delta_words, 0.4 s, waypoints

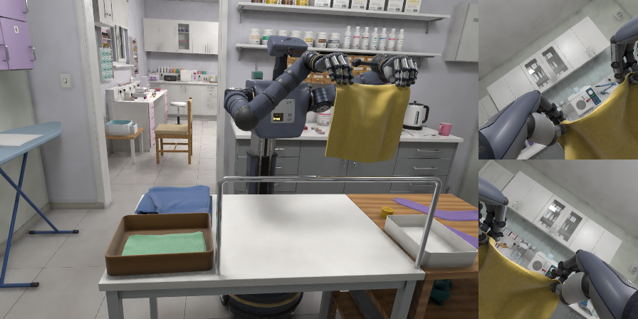R 329 46 953, 21 70 -68, 15 -72 -68, 0, tips 16 38 124, 28 51 125, 5 53 126, -12 50 120, -28 49 110. L 502 46 969, -6 70 -71, -1 72 70, 1, tips 16 -35 124, 22 -51 126, 5 -52 126, -12 -51 120, -27 -49 110. Base. Camera 614, 1 31 95, 100 -4 0

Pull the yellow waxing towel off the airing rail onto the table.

R up 1 away 2t502529486i492485493m500490495r500501501l500502500 L left 1 up 1 away 1 close 1t504468485i497518492m500510495r500500500l500500500 B440500500
